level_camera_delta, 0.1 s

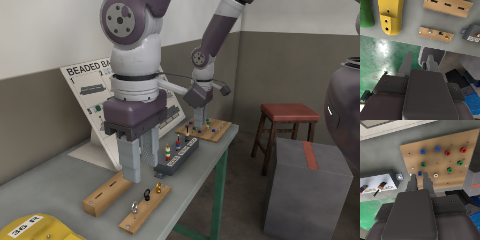R 72 344 765, -1 100 0, 46 1 89, 18. L -63 230 337, -1 100 0, 46 0 89, 40. Base. Camera 389, 0 40 92, 100 -1 0

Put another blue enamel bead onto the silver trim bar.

R500504500501500500500 L500500500 B500500500
